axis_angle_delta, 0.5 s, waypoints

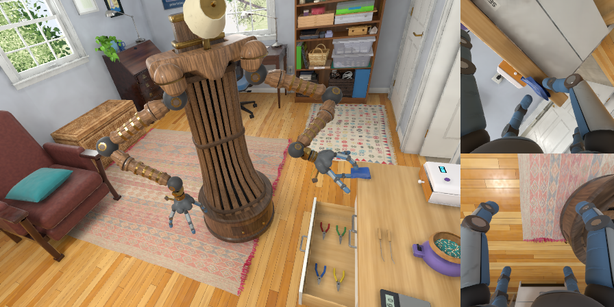R 291 -399 517, 0 0 -100, 0 100 0, 195, tips 0 -110 179, 109 0 179, 0 109 179, -109 0 179. L 686 408 786, 66 66 -35, -24 -25 -94, 38, tips 0 29 179, 146 0 157, 0 -29 179, -145 0 158. Camera 1330 -375 1632, -78 23 -58, 39 91 -16

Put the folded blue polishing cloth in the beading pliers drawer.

right position: 0.1 0.0 0.0; rotation: 0.18 -0.97 -0.18 0.1; thumb: 0.0 0.0 0.0; middle: 0.0 0.0 0.0; ring: 0.0 0.0 0.0
left position: 1.4 1.4 0.3; rotation: -0.56 0.82 -0.13 0.2; gripper: 3.8; thumb: 0.0 0.0 0.0; index: 0.0 0.0 0.1; middle: 0.0 0.0 0.1; ring: -0.1 0.0 0.0
